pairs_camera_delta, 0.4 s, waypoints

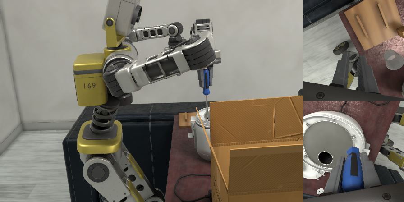R 203 -66 1630, 9 93 35, -92 22 -34, 24. L 122 -134 2087, 6 94 33, 71 19 -67, 15. Base. Camera 817, -7 -94 -33

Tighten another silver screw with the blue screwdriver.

R: position x=+0 y=+3 z=+4 rotation rx=+3.2 ry=+47.0 rz=+17.0 grip=-24 | L: position x=+1 y=+0 z=+1 rotation rx=+0.0 ry=+0.0 rz=+0.1
